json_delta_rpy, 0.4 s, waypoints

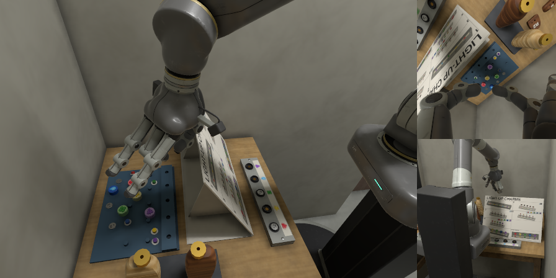R 651 91 1099, 17 -3 -99, 60 80 8, 21, tips 0 -23 158, 30 125 157, 0 21 160, -30 122 159. Base. Camera 561 451 1451, 2 -77 -64, -100 -5 4

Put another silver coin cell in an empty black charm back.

{"arm": {"position": {"x": 79.2, "y": 14.0, "z": -56.1}, "rotation": {"roll": 0.9, "pitch": -0.3, "yaw": 25.8}, "grip": 0.14, "thumb": {"thumb_x": 0.0, "thumb_y": -0.2, "thumb_z": 0.1}, "index": {"index_x": 0.0, "index_y": 0.5, "index_z": -0.9}, "middle": {"middle_x": 0.0, "middle_y": 0.1, "middle_z": -0.1}, "ring": {"ring_x": 0.0, "ring_y": 2.8, "ring_z": -2.7}}}
